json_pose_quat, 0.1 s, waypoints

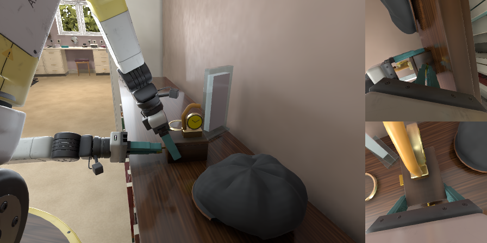R 587 -282 33, 14 -40 -91, -94 -33 0, 90. L 568 -231 34, 39 -91 -13, 41 30 -86, 7. Camera -6 -387 384, 91 12 -39, 14 -99 3
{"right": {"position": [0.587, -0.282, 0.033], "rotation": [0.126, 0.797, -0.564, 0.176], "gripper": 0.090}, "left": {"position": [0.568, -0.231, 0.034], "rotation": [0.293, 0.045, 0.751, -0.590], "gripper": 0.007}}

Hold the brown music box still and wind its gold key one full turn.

{"right": {"position": [0.586, -0.282, 0.034], "rotation": [0.129, 0.792, -0.571, 0.174], "gripper": 0.080}, "left": {"position": [0.569, -0.232, 0.033], "rotation": [0.185, -0.098, 0.749, -0.629], "gripper": 0.000}}
